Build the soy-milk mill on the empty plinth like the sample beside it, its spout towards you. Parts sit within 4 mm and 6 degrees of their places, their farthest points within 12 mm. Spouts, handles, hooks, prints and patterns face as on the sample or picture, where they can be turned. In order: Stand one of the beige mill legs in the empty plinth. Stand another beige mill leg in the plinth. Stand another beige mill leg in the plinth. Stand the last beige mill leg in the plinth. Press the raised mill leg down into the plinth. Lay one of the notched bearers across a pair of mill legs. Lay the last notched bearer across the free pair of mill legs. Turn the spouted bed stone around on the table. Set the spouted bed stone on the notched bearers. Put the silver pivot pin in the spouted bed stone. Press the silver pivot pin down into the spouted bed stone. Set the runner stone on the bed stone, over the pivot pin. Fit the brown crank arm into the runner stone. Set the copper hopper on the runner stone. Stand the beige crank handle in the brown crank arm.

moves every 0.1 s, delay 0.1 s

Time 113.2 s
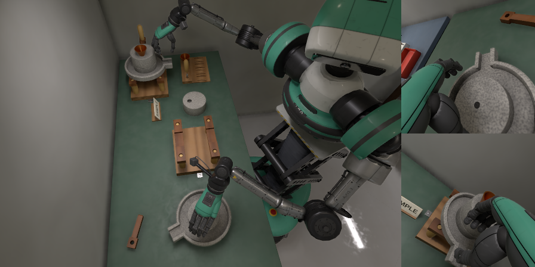C556 R460679490501600500401501483044t515518624i521576626m504576625r488576622l473579610e556670503 L503721315501600500551500586096t515529613i521377613m504377615r488376610l471380590e592687300

L500520500
L500520499
L500518500
L500513500
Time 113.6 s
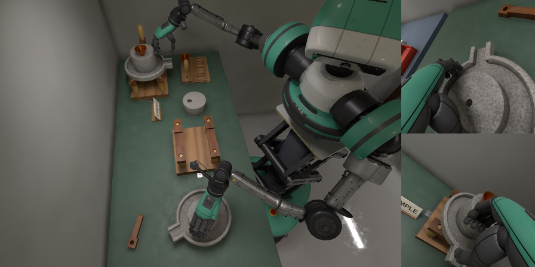C556 R460679490501600500401501483044t515518624i521576626m504576625r488576622l473579610e556670503 L503728315500600500550500586096t515529613i521377613m504377615r488376610l471380590e593688300

L500507500
hold
hold
Li500506504m500505504r500505504l501504504
hold
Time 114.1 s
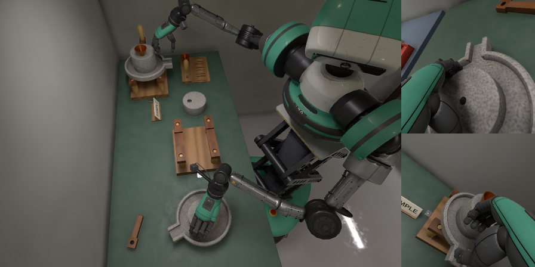C556 R460679490501600500401501483044t515518624i521576626m504576625r488576622l473579610e556670503 L503732315500600500550500586096t515530613i521377613m504377615r488376610l471380590e593689301

Li500506504m500505504r500506504l501505504
Li500505503m500506503r500506504l500505504
Li500504503m500506503r500506504l500505504
Lm500505503r500505503l500504504
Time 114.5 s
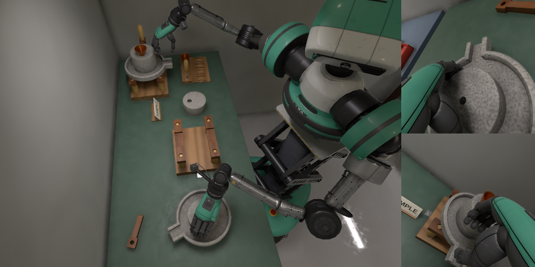C556 R460679490501600500401501483044t515518624i521576626m504576625r488576622l473579610e556670503 L503732315500600500550500586096t515530613i521384618m504383619r488382615l472386595e593689301

Li500499499m500504503r500505503l500506504
Lm500504503r500505503
Lm500505503r500505503l500506504
Lt500494503i500505502m500502500l499500500
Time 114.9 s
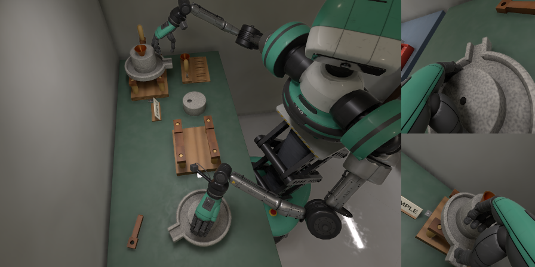C556 R460679490501600500401501483044t515518624i521576626m504576625r488576622l473579610e556670503 L503732315500600500550500586096t515530613i521384618m504388623r488389619l472395602e593689301

hold
Lt500493504i500505503m500502500
Lt499494503i500505503m500505501r500501500l500499499
Li500506503m500506502r500502500l500499500
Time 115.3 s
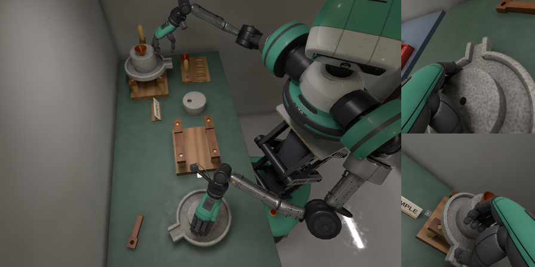C556 R460679490501600500401501483044t515518624i521576626m504576625r488576622l473579610e556670503 L503732315500600500550500586096t516524616i521386619m504389623r488392621l472397603e593689301

Lt500496502i500508504m500507502r500503500
Lt497499501i500504502m500503501r500501500l500499500
Lt498501500i500500499m500499500r500499500
Lt505502499i500499499m500498499r500497500
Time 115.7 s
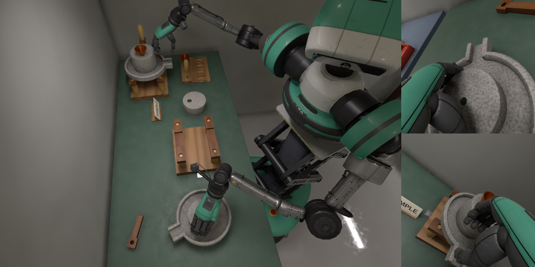C556 R460679490501600500401501483044t515518624i521576626m504576625r488576622l473579610e556670503 L503731315499600499551501586096t514523617i521386620m504390624r488394621l472396603e594689301

Lt506503498i500498498m500498498r500497499l500498499
Lt505503497i500497498m500498497r500497498
Lt500502498m500498498
Lt496501498
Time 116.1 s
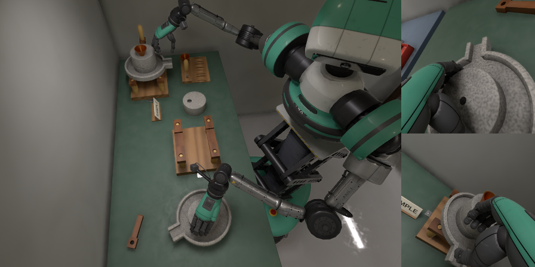C556 R460679490501600500401501483044t515518624i521576626m504576625r488576622l473579610e556670503 L503732315500600500550500586096t520526615i522383617m504387621r488390620l472396602e594689301

Lt494501499
Lt497500500i500504503m500504503r500504502l500503502
hold
Li500505503m500505503l500503502
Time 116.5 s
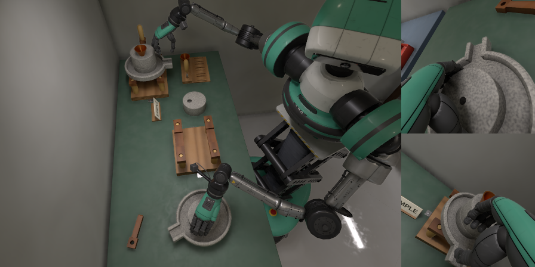C556 R460679490501600500401501483044t515518624i521576626m504576625r488576622l473579610e556670503 L503732315500600500550500586096t515526614i522384618m504388622r488391620l472397603e593689301

Lt500493503i499504501m500502500r500500501l500497498
Lt500493504r500499500
Lt500492504i499504501m500503500r500500501
Li500504502m500505501r500501500l499498499
Lt500495502i500505503
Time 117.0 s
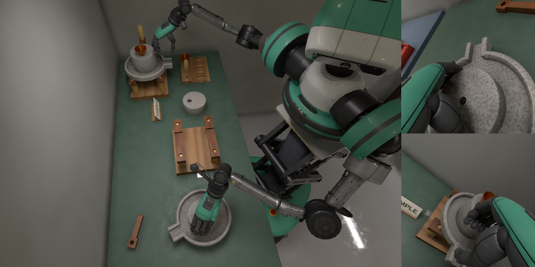C556 R460679490501600500401501483044t515518624i521576626m504576625r488576622l473579610e556670503 L503732315500600500551500586096t515521617i521386619m504388623r488392621l473397603e593689301

Lt500495502i500506503m501507501
L500498500t500495502i499508503
L500493500
L500488500t499493502i499508503
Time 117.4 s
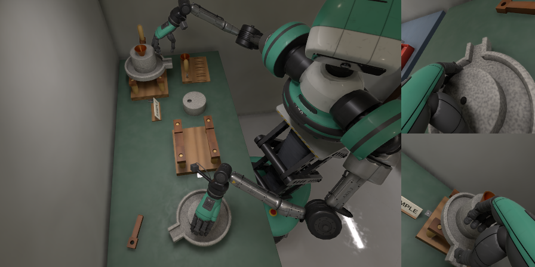C556 R460679490501600500401501483044t515518624i521576626m504576625r488576622l473579610e556670503 L503731315500600500551500586096t515520618i522387620m504389623r488393621l472396602e594689301

L500485500i499508503m500507501
L500488500t497490503i500509503m500509502r500502500l500501501
Lt496490503m500510503
Lt496489503i499509503m501511503r500502500
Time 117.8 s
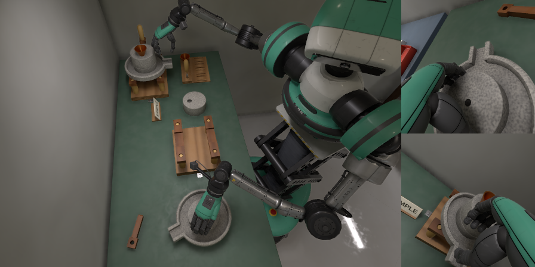C556 R459679490501600500401501483044t515518624i521576626m504576625r488576622l473579610e556670503 L503728315500600500550500586096t517518620i522390621m503391623r488394621l472396603e593688300

Lt495488503i499510503m501512502r500505501
Lt495487503
Lt498494502i499505502m501506501r500502501
Lt501500500i500499500m500499500r500499500
Lt500500499i500499499m500499499r500498500l500499499
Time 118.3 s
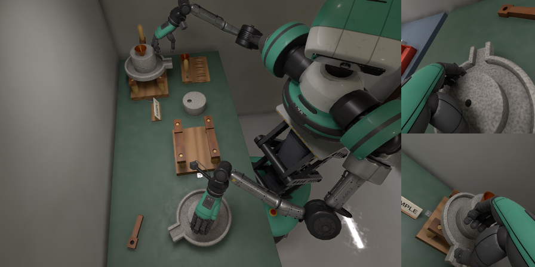C556 R459679490501600500401501483044t515518624i521576626m504576625r488576622l473579610e556670503 L503727315500600500550500586096t516518620i522390622m503391624r487394621l472397603e593688300

L501497500t500501499i500498499m500498499r500497500l500498499
Lt499502498i500497498m500498498r500497499l500497498
Lt500503498i500497497m500497498r500497498l500497498
Lt500506497i500492495m500491494r500492495l501494495
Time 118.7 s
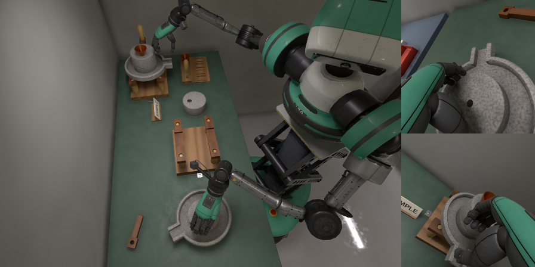C556 R460679490501600500401501483044t515518624i521576626m504576625r488576622l473579610e556670503 L503726315500600500550500586096t516520618i522388620m503388623r487391621l472395602e593688300

Lt499505497i499494496r500492494l499488491
Lt498503498i499496498r500491494
Lt499501499i499499500l499493494
Lm501500499l500497498
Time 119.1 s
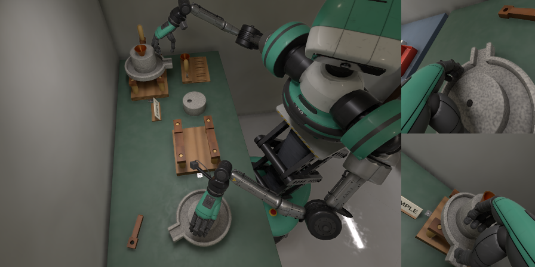C556 R460679490501600500401501483044t515518624i521576626m504576625r488576622l473579610e556670503 L503727315500600500550500586096t515525616i521381616m503380617r487381614l472385594e593688300

hold
hold
Lt500504497i500496497m500497497r500496497l499497497
Ll499496496
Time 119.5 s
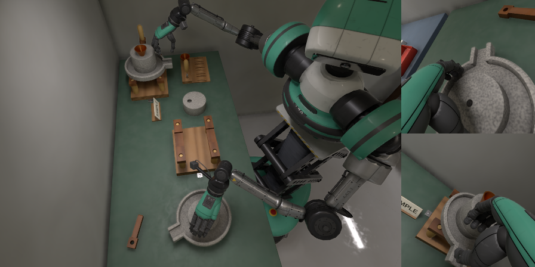C556 R460679490501600500401501483044t515518624i521576626m504576625r488576622l473579610e556670503 L503727315500600500550500586096t515527615i521380616m504380616r487379613l472384594e593688300

Lm500497498
hold
L500502500
L500507500
L501511500
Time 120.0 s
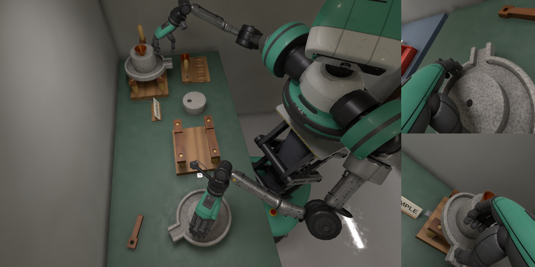C556 R460679490501600500401501483044t515518624i521576626m504576625r488576622l473579610e556670503 L503727315500600500550500586096t515530612i521377613m504377614r487376610l472382592e593688300

L501512499
L501509499
L500504500
hold
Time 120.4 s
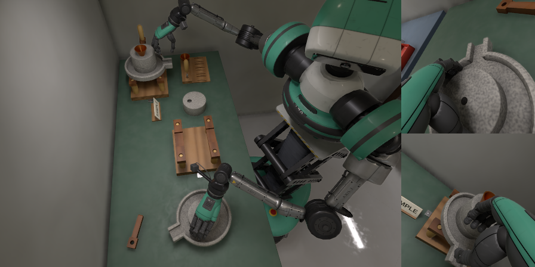C556 R460679490501600500401501483044t515518624i521576626m504576625r488576622l473579610e556670503 L504731315500600500550500586096t515530612i521377613m504377614r487376610l471382591e594689301

L500501500t500502499i500504502m500503502r500503502l500503503
Li500506504m500505504r500505504l500505505
Lt500501499l500505505
Li500504503m500505504r500505503l500505504
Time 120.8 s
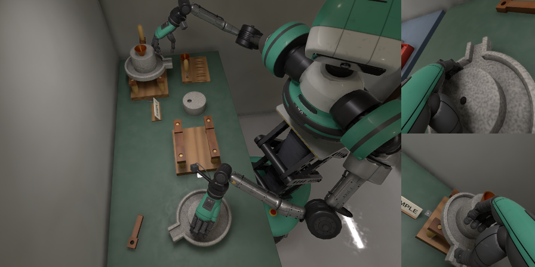C556 R460679490501600500401501483044t515518624i521576626m504576625r488576622l473579610e556670503 L504732315500600500550500586096t515532611i521381616m504380617r487379613l471386595e594689301

Li500504503m500505503r500505503l500505504
Li500504503m500505503r500505503l500506504
Li500502502m500505503r500504503l500508505
Li500500499m500505503r500504503l500506504
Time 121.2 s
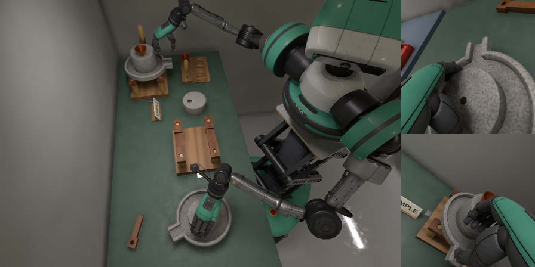C556 R460679490501600500401501483044t515518624i521576626m504576625r488576622l473579610e556670503 L504731315500600500550500586096t515533610i521384619m504386621r487385617l472393601e594689301

Lm500505503r500504503l500503502
Lm500502501r500505503
Lt500488507i500510504m500504500r500504502l500497498
Lt501473513i499519507m500510501
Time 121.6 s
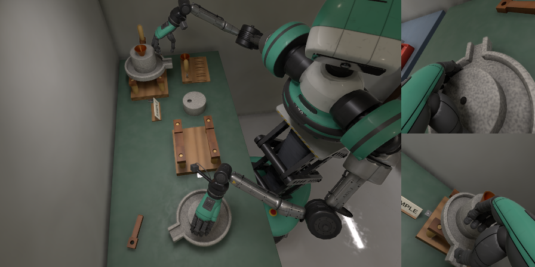C556 R460679490501600500401501483044t515518624i521576626m504576625r488576622l473579610e556670503 L504731315500600500550500586096t515532611i521385618m504389623r487390620l472398603e594689301

Lt502460513i499525507m500514501
Lt502465510i499523506m500514502
Lt502461507i499528507m500519503r500504501l500501500
Li499529507r500505501l500501501
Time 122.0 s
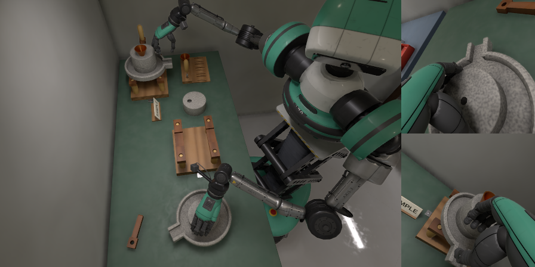C556 R460679490501600500401501483044t515518624i521576626m504576625r488576622l473579610e556670503 L504731315500600500551500586096t516521619i522390620m504390623r487392621l472397603e594689301

Lt501463506m501520503
L500502499500500500500i498532507m501522502r501508502
L499502499500502500500
L499502499500505500500
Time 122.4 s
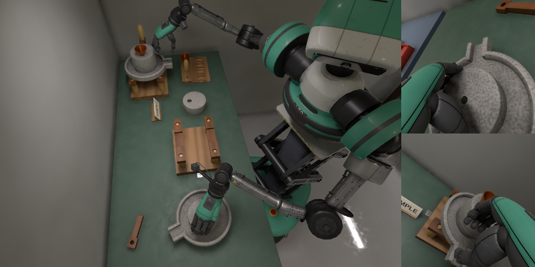C556 R460679490501600500401501483044t515518624i521576626m504576625r488576622l473579610e556670503 L504731315499600500551500586096t517518620i522387620m504389624r487394621l472398604e594689301

L499503499500509500500t498466505i499534507
L499503499500514500500e508495489
L498503499500518500500t490466505
L498504499500521500500t486466504m504523502
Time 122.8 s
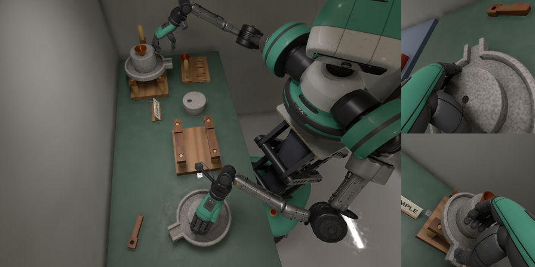C556 R460678490501600500401501483044t515518624i521576626m504576625r488576622l473579610e556669503 L504731315500600500562500578096t526518621i519387620m501390624r486396622l472398604e596688298

L498504499500522500500t482466504m506522502
L499505500501523499500t480467504i502534507r503506501
L499505501501524499500t478467503i503534507
L499505501501525499500
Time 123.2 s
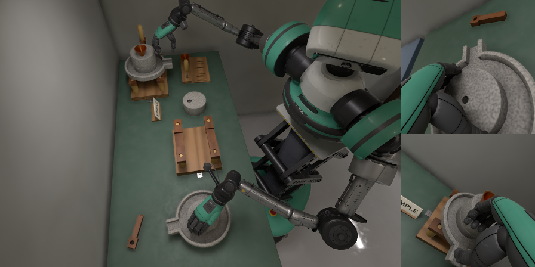C556 R460679490501600500401501483044t515518624i521576626m504576625r488576622l473579610e556669503 L504730314499600499580501560096t525518621i519388620m500390624r486395622l472398604e600686293

L500505502501525499500t478467503m507523502
L500505502501525499500e510490486
L500505502501525499500m507524502r503509502e509489486
L500505502501526499500
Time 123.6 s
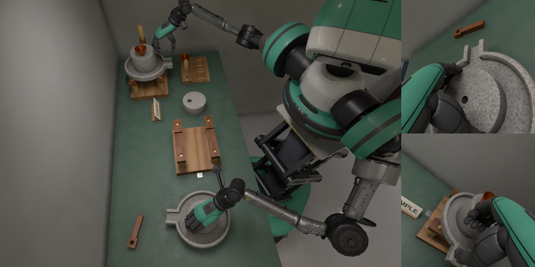C556 R460679490501600500401501483044t515518624i521576626m504576625r488576622l473579610e556670503 L503730314499600500593501536096t521518621i520388620m501389624r487394621l472398604e604683289

L501505502501526499500
L501505503500525499500
L501505503500525499500
L501505503500526499500
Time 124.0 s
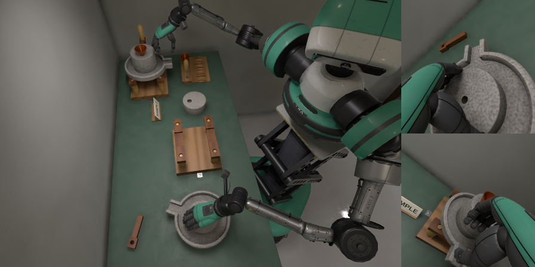C556 R460679490501600500401501483044t515518624i521576626m504576625r488576622l473579610e556670503 L503730314499600500600501505096t520518621i521388620m502389624r487394622l472398604e607679284

L501505502501526498500t482467503i502534507m507524502
L502505502500525498500
L502505503500525499500
L502504503500525499500
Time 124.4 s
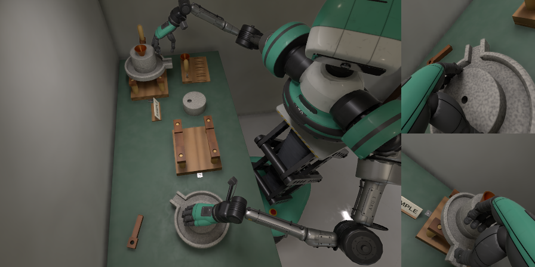C556 R460679490501600500401501483044t515518624i521576626m504576625r488576622l473579610e556670503 L503730314499600500598501480096t518518621i522388620m503389624r488393621l472398604e607676282

L502504503500525498500
L502504502500525498500
L502504502500526499500
L503504503500525499500
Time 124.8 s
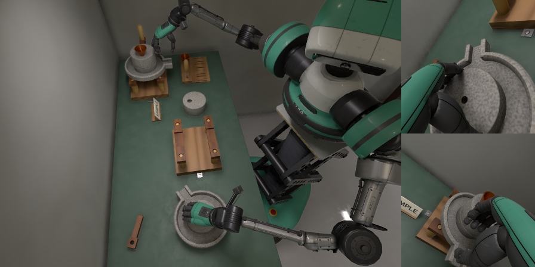C556 R460679490501600500401501483044t515518624i521576626m504576625r488576622l473579610e556670503 L503730314499600501588501453096t517518621i522388620m503389624r488393621l472398604e605675282

L503504503499525499500
L502504502499525499500
L502504502499525499500t486468503i499534507m507524502r501510503
L502504502499525499500
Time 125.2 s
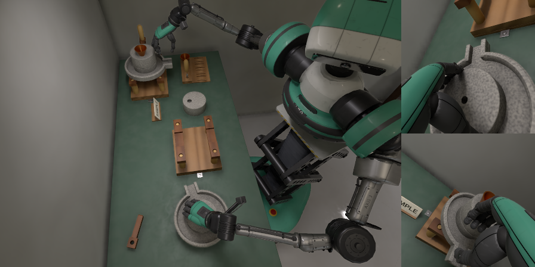C556 R460679490501600500401501483044t515518624i521576626m504576625r488576622l473579610e556670503 L503731314499600501572501431096t517518621i522388620m504389624r488393621l472398604e601674283

L503503502499525499500e480496508
L503503502499526498500
L503503502499526498500
L503503501499525499500
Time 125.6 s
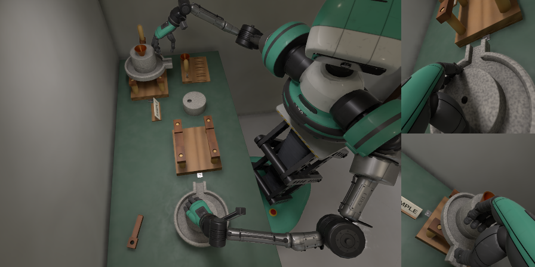C556 R460679490501600500401501483044t515518624i521576626m504576625r488576622l473579610e556669503 L503731314499600501549501413096t517518621i522388620m504389624r488393622l472398604e595673286

L503503501499525499500
L503503501499525499500t488468504r500511502
L503503501499525499500
L502503501499524499500
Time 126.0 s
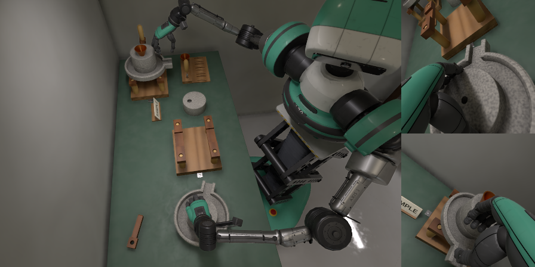C556 R460679490501600500401501483044t515518624i521576626m504576625r488576622l473579610e556669503 L503731314500600501519501402096t517518621i522388621m504389624r488394622l472398604e585671291

L502503501499525500500
L502503500498525500500
L503503500498525500500
L503503500498525499500
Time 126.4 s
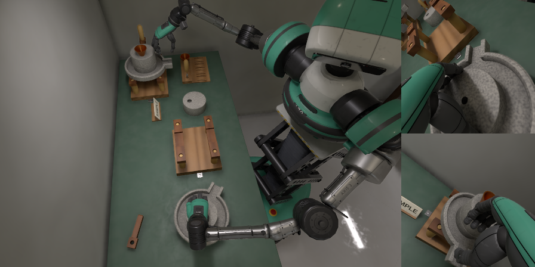C556 R460679490501600500401501483044t515518624i521576626m504576625r488576622l473579610e556669503 L503731314499600501495501400096t517519620i522388621m504389624r487394622l472398604e579669296

L503503500498525499500
L503503499498524500500
L502503499498523500500t488468504m506523502r502509502
L502503499498521500500
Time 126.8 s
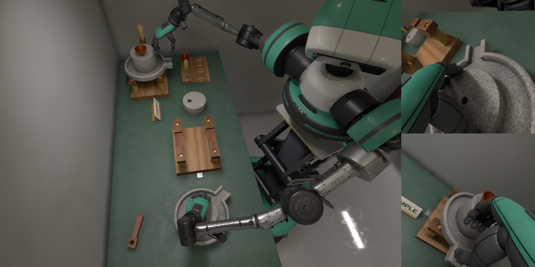C556 R460679490501600500401501483044t515518624i521576626m504576625r488576622l473579610e556669503 L503731314500600501468501405096t517519620i521388621m504389624r487394622l472398604e570665304

L503503499498517500500
L503503499498512500500
L503503498498508500500
hold
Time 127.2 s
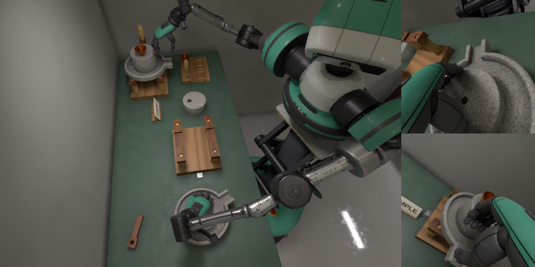C556 R459679490501600500401501483044t515518624i521576626m504576625r488576622l473579610e556669503 L503731315500600501453501412096t517519620i522389621m505389624r488394622l472398604e564661313

hold
Lt492468504m504523502r500511503
Lt494475505i498525506m503518502r500509502
Lt498492502i499508503m501506501r500503501
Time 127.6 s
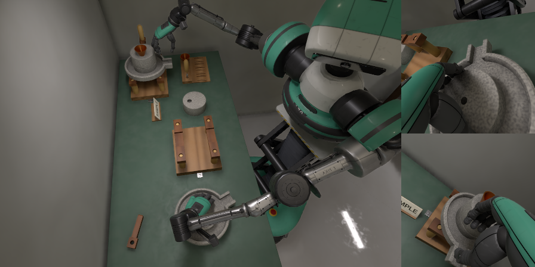C556 R459679490501600500401501483044t515518624i521576626m504576625r488576622l473579610e556669503 L503731314501600501451502413096t513519620i523389621m505389624r488393622l472398604e563660315

Lt501500500i500499500m500499500r500500499
Lt501501499i500499499m500499499r500499499l500498499
L500502500t501501499i500499499m501498499r500498499l500497498
L500502500499501501500t501502499i500499499m501498498r500497499l500497498
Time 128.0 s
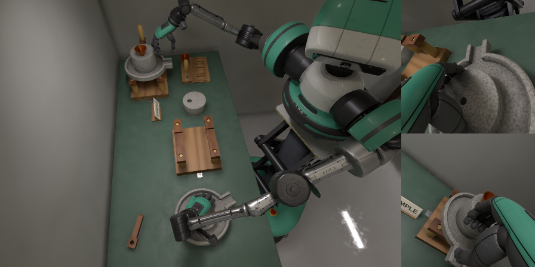C556 R459679490501600500401501483044t515518624i521576626m504576625r488576622l473579610e556669503 L503731314501600501450501413096t513521619i523386620m505387624r488392621l472397603e563660315

Lt501504497i500495497m500494495r500493496l501496497
Lt503508494i499491493m499492493r500489493l500490493
Lt501506495i499493495m499494495r500492494
Lt500501498i499498498m499498498r500495496l499492494
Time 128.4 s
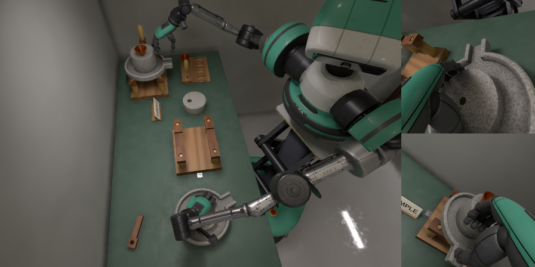C556 R460679490501600500401501483044t515518624i521576626m504576625r488576622l473579610e556669503 L503732314500600500449500414096t516528615i522379615m505380618r488383616l473392600e563661314

Lt499498501i499503502l499496496
Lt499497501l499496496
Lt500499501l499494495
hold
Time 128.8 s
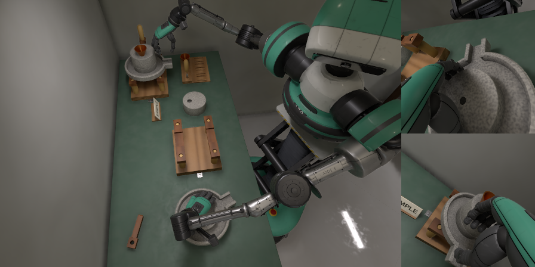C556 R460679490501600500401501483044t515518624i521576626m504576625r488576622l473579610e556669503 L503732314500600500449500414096t515526615i521381616m504380617r488380613l473388597e563661314

hold
hold
Re497506496
Re494511492
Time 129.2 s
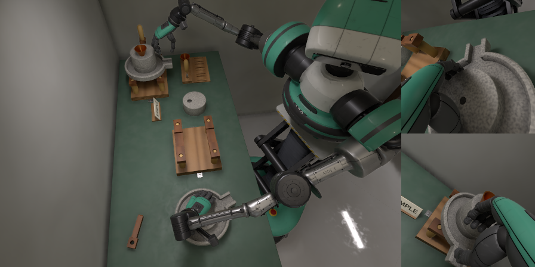C556 R460679490501600500401501483044t515518624i521576626m504576625r488576622l473579610e556669503 L503732314500600500449500414096t515526615i521381616m504380617r488380613l472383592e563661314

R500500499t500501500i500499500m500499500l500499500e493512491 L500499500t500498501i500502501m500503501r500502502l500503502
R501500493500502499500e495507494 L500493500t500492505i500507505m500508505r500507505l500508506
R503501486500504498500 L500486500t500488507i500511507m500512507r500512508l500511509
R506501473500506496500 L500477500500498500500i500511507m500511507r500513506l500510508
